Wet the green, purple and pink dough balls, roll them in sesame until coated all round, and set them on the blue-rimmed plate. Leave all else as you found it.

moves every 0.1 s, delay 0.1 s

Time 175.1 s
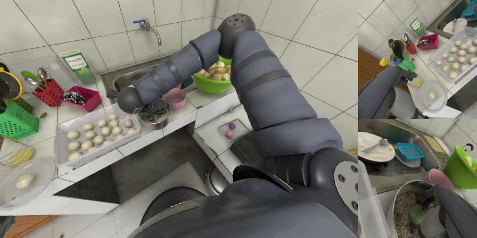C552 R474605336498600501539500592033t515523624i522572626m503569625r490538560l479538555e536527336 L393553257500600500541500409096t515512623i521394624m504394625r487393622l472396602e370559186 E476552

R500499500t500495500i501504500m502506500
Rt500499500i499500500m499499500r500501501
Rm498497500r500501501
Rt501501500i499499500r500501501
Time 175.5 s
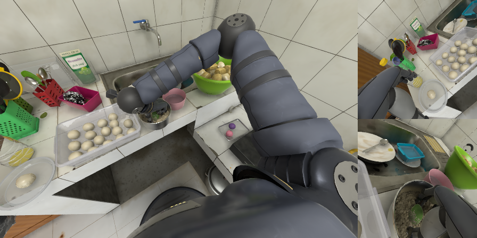C552 R474605336498600501539500592051t514514624i525580626m508581625r490539564l479539559e536527336 L393553257500600500541500409096t515512623i521394624m504394625r487393622l472396602e370559186 E476552

R500499500r500500501
R500495500500500499500r500500501
R500484500499500498500e500488496
R499476500499498497500
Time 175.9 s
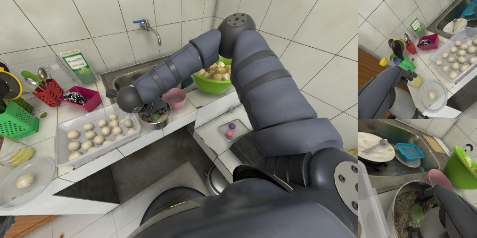C552 R474604336499600501539500592049t515515624i524579626m506579625r490540566l479539559e536527336 L393553257500600500541500409096t515512623i521394624m504394625r487393622l472396602e370559186 E476552

R499479500499491497500
R500488499499485498500
R501495499500483499500
R501498500500482500500
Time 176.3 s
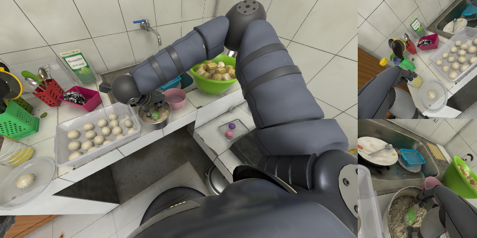C552 R473597332503600499527500596049t515515624i524579626m506579625r490540566l479539559e538523331 L393555253500600500541500409096t515512623i521394624m504394625r487393622l472396602e369561183 E476552

R500500499500481499500
R500500498500481499500
R500500498500481499500e515497500
R500500499500482500500
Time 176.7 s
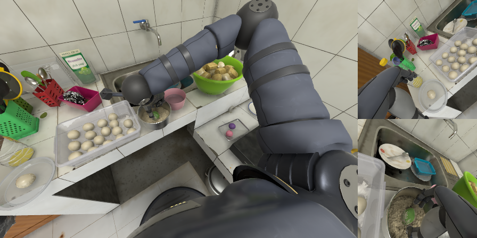C552 R474595336504600500499500600049t515515624i524579626m506579625r490540566l479539559e545521335 L393553257500600500541500409096t515512623i521394624m504394625r487393622l472396602e370559186 E476552

R501500499500482500500
R501500499500483499500
R500500499500486499500
R500500499500490500500
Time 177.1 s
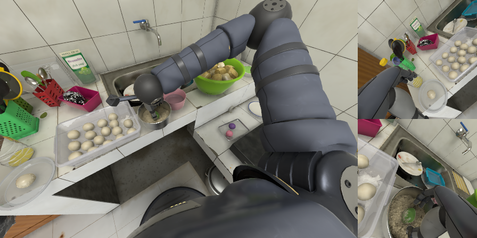C552 R474595335505600502471500596049t515515624i524579626m506579625r490540566l479539559e552521335 L394553257500600500541500409096t515512623i521394624m504394625r487393622l472396602e370559186 E476552

R500500499500495500500
hold
R500500500
hold
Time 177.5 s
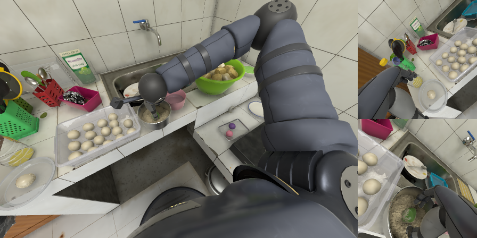C552 R474595335505600502462500593049t515515624i524579626m506579625r490540566l479539559e554522335 L393553257500600500541500409096t515512623i521394624m504394625r487393622l472396602e370559186 E476552

hold
hold
hold
hold
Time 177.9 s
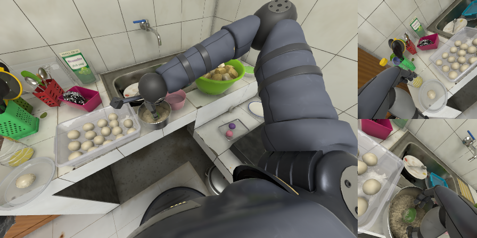C552 R474595335505600502463500593049t515515624i524579626m506579625r490540566l479539559e554522335 L393553257500600500541500409096t515512623i521394624m504394625r487393622l472396602e370559186 E476552

hold
hold
hold
hold
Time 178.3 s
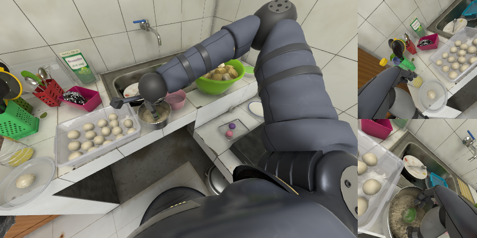C552 R474595335505600502463500593049t515515624i524579626m506579625r490540566l479539559e554522335 L393553257500600500541500409096t515512623i521394624m504394625r487393622l472396602e370559186 E476552

hold
hold
hold
hold
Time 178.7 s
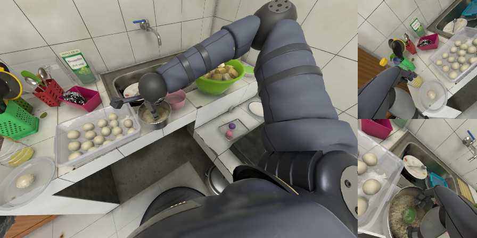C552 R474595335505600502463500593049t515515624i524579626m506579625r490540566l479539559e554522335 L393553257500600500541500409096t515512623i521394624m504394625r487393622l472396602e370559186 E476552

hold
hold
hold
hold
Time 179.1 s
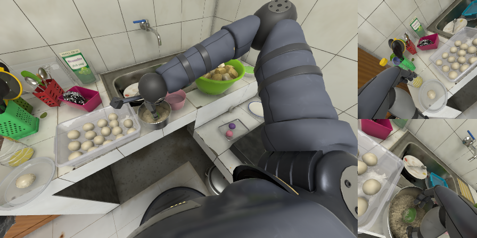C552 R474595335505600502463500593049t515515624i524579626m506579625r490540566l479539559e554522335 L393553257500600500541500409096t515512623i521394624m504394625r487393622l472396602e370559186 E476552

hold
hold
hold
hold
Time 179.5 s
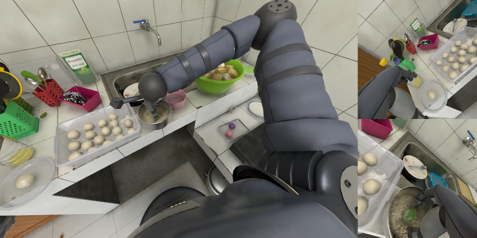C552 R474595335505600502463500593049t515515624i524579626m506579625r490540566l479539559e554522335 L393553257500600500541500409096t515512623i521394624m504394625r487393622l472396602e370559186 E476552

hold
hold
hold
hold
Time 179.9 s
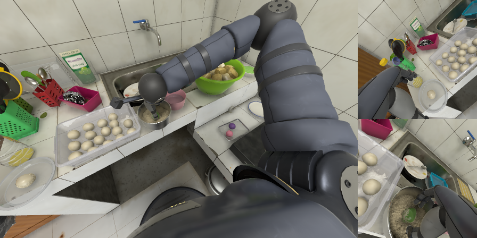C552 R474595335505600502463500593049t515515624i524579626m506579625r490540566l479539559e554522335 L393553257500600500541500409096t515512623i521394624m504394625r487393622l472396602e370559186 E476552

hold
hold
hold
hold
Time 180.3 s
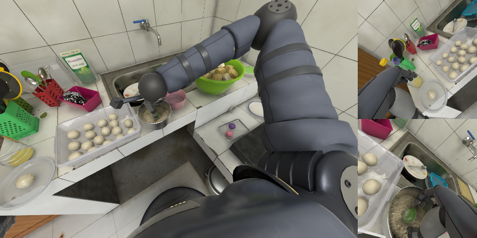C552 R474595335505600502463500593049t515515624i524579626m506579625r490540566l479539559e554522335 L393553257500600500541500409096t515512623i521394624m504394625r487393622l472396602e370559186 E476552

hold
hold
hold
hold
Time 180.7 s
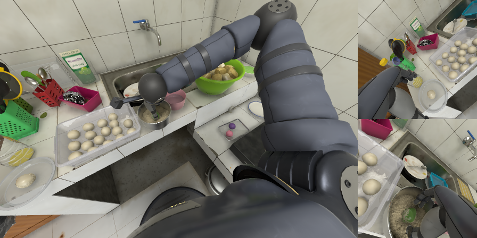C552 R474595335505600502463500593049t515515624i524579626m506579625r490540566l479539559e554522335 L393553257500600500541500409096t515512623i521394624m504394625r487393622l472396602e370559186 E476552

hold
hold
hold
hold
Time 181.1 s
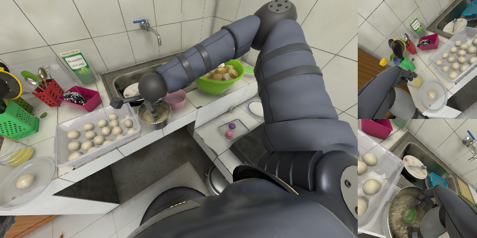C552 R474595335505600502463500593049t515515624i524579626m506579625r490540566l479539559e554522335 L393553257500600500541500409096t515512623i521394624m504394625r487393622l472396602e370559186 E476552

hold
hold
hold
hold
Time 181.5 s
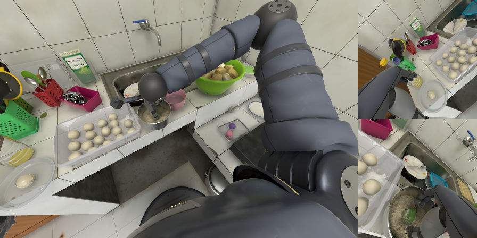C552 R474595335505600502463500593049t515515624i524579626m506579625r490540566l479539559e554522335 L393553257500600500541500409096t515512623i521394624m504394625r487393622l472396602e370559186 E476552

hold
hold
hold
hold
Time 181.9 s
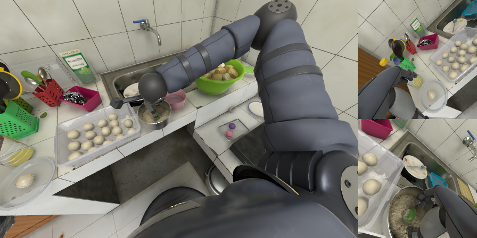C552 R474595335505600502463500593049t515515624i524579626m506579625r490540566l479539559e554522335 L393553257500600500541500409096t515512623i521394624m504394625r487393622l472396602e370559186 E476552

hold
hold
hold
hold
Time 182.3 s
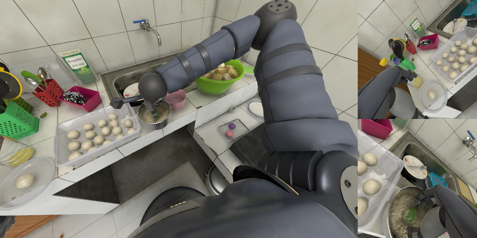C552 R474595335505600502463500593049t515515624i524579626m506579625r490540566l479539559e554522335 L393553257500600500541500409096t515512623i521394624m504394625r487393622l472396602e370559186 E476552

hold
hold
hold
hold
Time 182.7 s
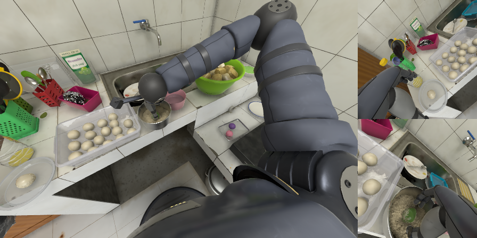C552 R474595335505600502463500593049t515515624i524579626m506579625r490540566l479539559e554522335 L393553257500600500541500409096t515512623i521394624m504394625r487393622l472396602e370559186 E476552

hold
hold
hold
hold
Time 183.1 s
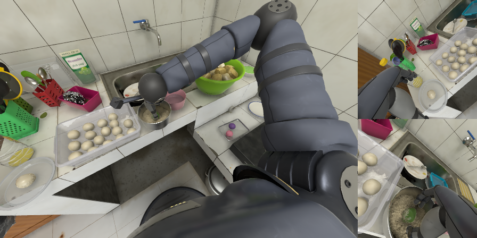C552 R474595335505600502463500593049t515515624i524579626m506579625r490540566l479539559e554522335 L393553257500600500541500409096t515512623i521394624m504394625r487393622l472396602e370559186 E476552

hold
hold
hold
hold
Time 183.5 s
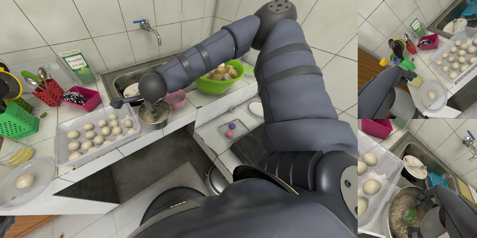C552 R474595335505600502463500593049t515515624i524579626m506579625r490540566l479539559e554522335 L393553257500600500541500409096t515512623i521394624m504394625r487393622l472396602e370559186 E476552

hold
hold
hold
hold
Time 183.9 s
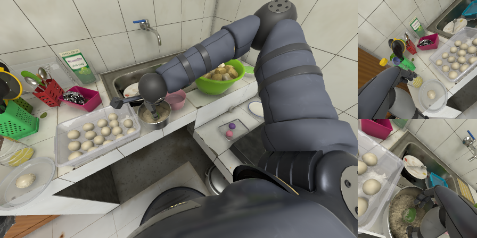C552 R474595335505600502463500593049t515515624i524579626m506579625r490540566l479539559e554522335 L393553257500600500541500409096t515512623i521394624m504394625r487393622l472396602e370559186 E476552

hold
hold
hold
hold
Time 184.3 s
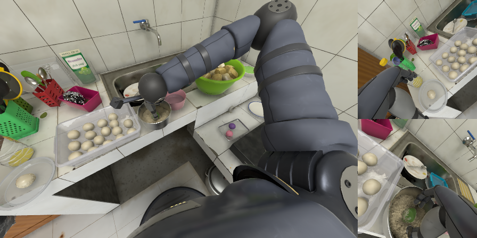C552 R474595335505600502463500593049t515515624i524579626m506579625r490540566l479539559e554522335 L393553257500600500541500409096t515512623i521394624m504394625r487393622l472396602e370559186 E476552

hold
hold
hold
hold
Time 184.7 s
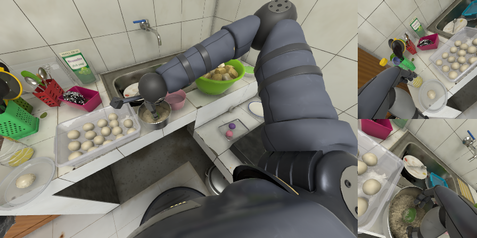C552 R474595335505600502463500593049t515515624i524579626m506579625r490540566l479539559e554522335 L393553257500600500541500409096t515512623i521394624m504394625r487393622l472396602e370559186 E476552

hold
hold
hold
hold
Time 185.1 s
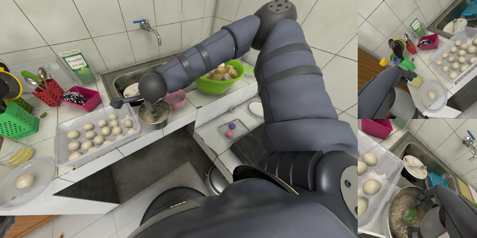C552 R474595335505600502463500593049t515515624i524579626m506579625r490540566l479539559e554522335 L393553257500600500541500409096t515512623i521394624m504394625r487393622l472396602e370559186 E476552

hold
hold
hold
hold
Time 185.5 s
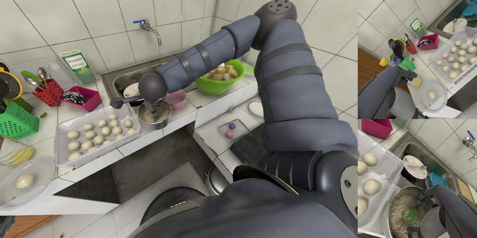C552 R474595335505600502463500593049t515515624i524579626m506579625r490540566l479539559e554522335 L393553257500600500541500409096t515512623i521394624m504394625r487393622l472396602e370559186 E476552

hold
hold
hold
hold
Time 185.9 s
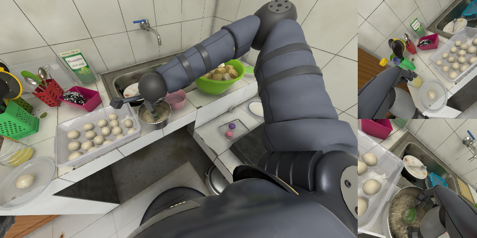C552 R474595335505600502463500593049t515515624i524579626m506579625r490540566l479539559e554522335 L393553257500600500541500409096t515512623i521394624m504394625r487393622l472396602e370559186 E476552

hold
hold
hold
hold
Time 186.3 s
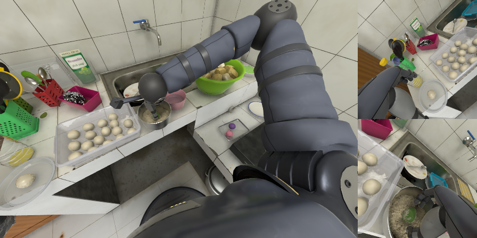C552 R474595335505600502463500593049t515515624i524579626m506579625r490540566l479539559e554522335 L393553257500600500541500409096t515512623i521394624m504394625r487393622l472396602e370559186 E476552

hold
hold
hold
hold
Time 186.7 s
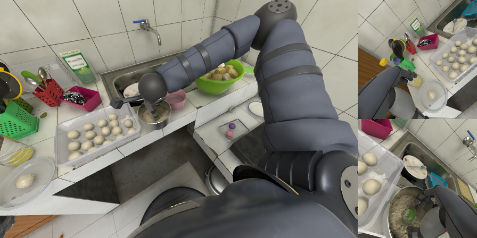C552 R474595335505600502463500593049t515515624i524579626m506579625r490540566l479539559e554522335 L393553257500600500541500409096t515512623i521394624m504394625r487393622l472396602e370559186 E476552

hold
hold
hold
hold
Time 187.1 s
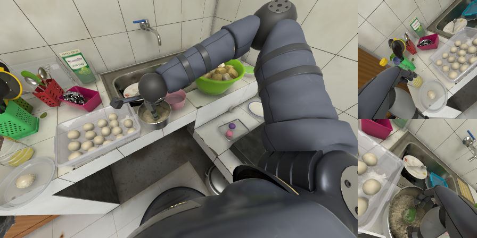C552 R474595335505600502463500593049t515515624i524579626m506579625r490540566l479539559e554522335 L393553257500600500541500409096t515512623i521394624m504394625r487393622l472396602e370559186 E476552

hold
hold
hold
hold
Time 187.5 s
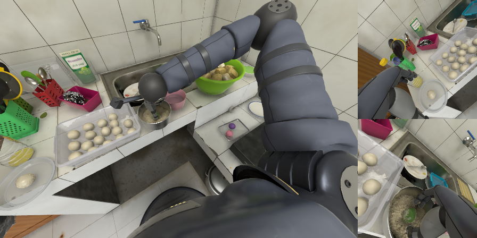C552 R474595335505600502463500593049t515515624i524579626m506579625r490540566l479539559e554522335 L393553257500600500541500409096t515512623i521394624m504394625r487393622l472396602e370559186 E476552

hold
hold
hold
R500507502499500503500
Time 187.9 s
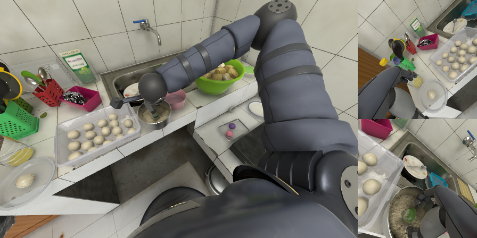C552 R474595335505600502463500593049t515515624i524579626m506579625r490540566l479539559e554522335 L393553257500600500541500409096t515512623i521394624m504394625r487393622l472396602e370559186 E476552

R501516503498500505500e507510503
R501521502
R500520501500500502500
R499513500
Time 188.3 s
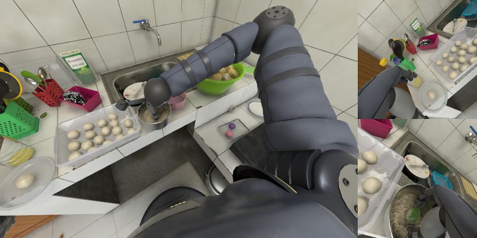C552 R474601336501600500463500593049t515515624i524579626m506579625r490540566l479539559e556525337 L394553257500600500541500409096t515512623i521394624m504394625r487393622l472396602e370559186 E476552

hold
R501501500
hold
Rm500499500
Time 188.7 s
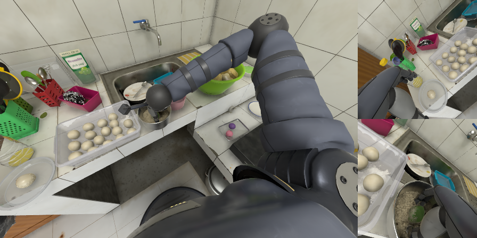C552 R474604336500600501463499593049t515515624i524579626m506579625r490540566l479539559e555528337 L393553257500600500541500409096t515512623i521394624m504394625r487393622l472396602e370559186 E476552

hold
hold
Ri500499499
Rt501500500i499499499m499499500r500498500l501499500
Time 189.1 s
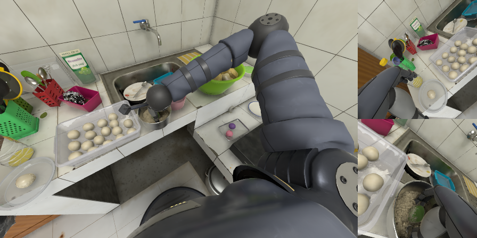C552 R474605336500600501463499593048t515515624i524579626m506578625r490540566l479539559e556528337 L393553257500600500541500409096t515512623i521394624m504394625r487393622l472396602e370559186 E476552

Rt506510500i497490500m498498500r500498494l501499495
Ri498492501
Ri499492500m499499500r500499494
Rl500500499
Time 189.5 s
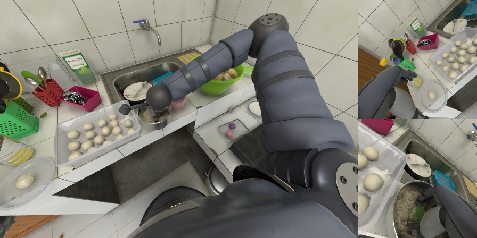C552 R474605336500600501463499593037t520522625i521572626m505577625r490538561l479538555e556528337 L393553257500600500541500409096t515512623i521394624m504394625r487393622l472396602e370559186 E476552

hold
hold
hold
hold
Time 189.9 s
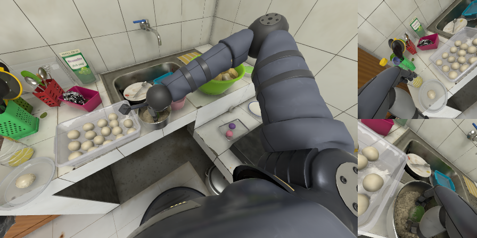C552 R474605336500600501463499593035t521524625i522571626m504576625r490537559l479538554e556528337 L393553257500600500541500409096t515512623i521394624m504394625r487393622l472396602e370559186 E476552

hold
hold
hold
hold
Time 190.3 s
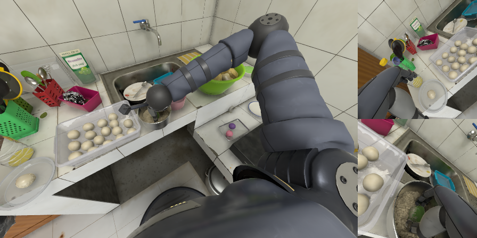C552 R474605336500600501463499593034t521524625i522571626m504576625r490537559l479538554e556528337 L393553257500600500541500409096t515512623i521394624m504394625r487393622l472396602e370559186 E476552

hold
hold
hold
hold
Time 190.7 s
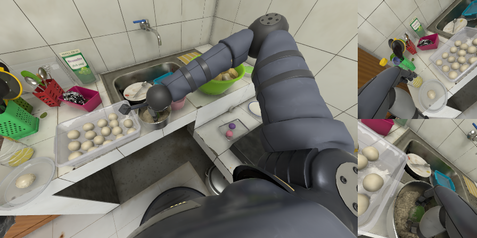C552 R474605336500600501463499593034t521524625i522571626m504576625r490537559l479538554e556528337 L393553257500600500541500409096t515512623i521394624m504394625r487393622l472396602e370559186 E476552

hold
hold
hold
hold
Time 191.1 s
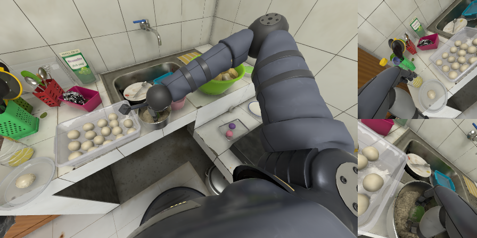C552 R474605336500600501463499593034t521524625i522570626m504576625r490537559l479538554e556528337 L393553257500600500541500409096t515512623i521394624m504394625r487393622l472396602e370559186 E476552

hold
hold
hold
hold
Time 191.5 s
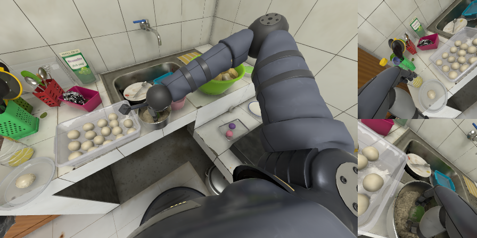C552 R474605336500600501463499593034t521524625i522570626m504576625r490537559l479538554e556528337 L393553257500600500541500409096t515512623i521394624m504394625r487393622l472396602e370559186 E476552

hold
hold
hold
hold
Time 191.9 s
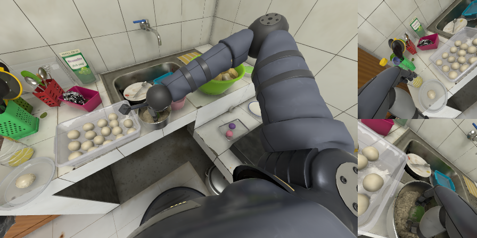C552 R474605336500600501463499593034t521524625i522570626m504576625r490537559l479538554e556528337 L393553257500600500541500409096t515512623i521394624m504394625r487393622l472396602e370559186 E476552

hold
hold
hold
hold
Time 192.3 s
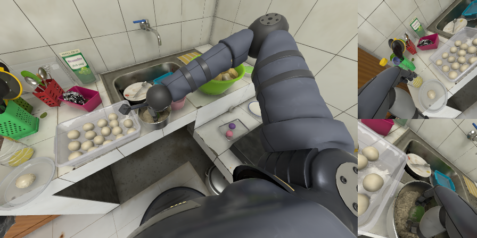C552 R474605336500600501463499593034t521524625i522570626m504576625r490537559l479538554e556528337 L393553257500600500541500409096t515512623i521394624m504394625r487393622l472396602e370559186 E476552

R498502499500500499500
R495503499
R495501499498500505500
R496499499495500511500t500501500
